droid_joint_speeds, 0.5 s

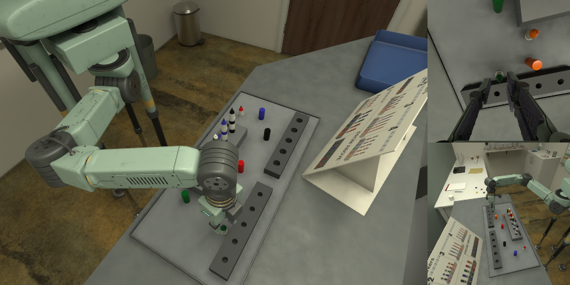R joints 56 103 -80 90 -77 100 -143, 754 -88 82, 0 0 -100, 0 100 0, 29. Torso joints 574. Base. Camera 934 -261 707, -46 42 -78, 73 69 -5

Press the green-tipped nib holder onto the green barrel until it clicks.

[0.01, -0.07, -0.07, 0.05, -0.07, -0.07, 0.02, 0.95, 0.000, 0.000, 0.000, 0.000]
